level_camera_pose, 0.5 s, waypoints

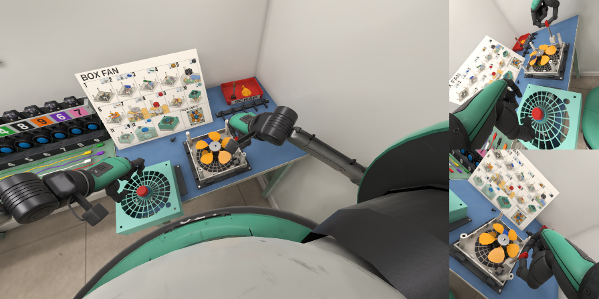R 42 469 311, -2 100 5, -51 -5 86, 2, tips 18 33 106, 18 57 108, 6 45 63, -10 42 56, -22 42 51. L -255 471 166, 1 100 0, -39 1 -92, 29, tips 16 -16 107, 16 -78 108, 6 -43 74, -10 -40 66, -21 -39 60. Base. Head -15 59. Camera 1434, 0 86 51, 100 0 0
R510617328498600505449495586002t500500500i500500500m500500500r500500500l500500500 L436618291501600500461501408029t500500500i500500500m500500500r500500500l500500500 B500500500 E500500

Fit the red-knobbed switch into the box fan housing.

R511628327497600505450495586000t499507497i502490494r500501499 Lt500501500 E501500
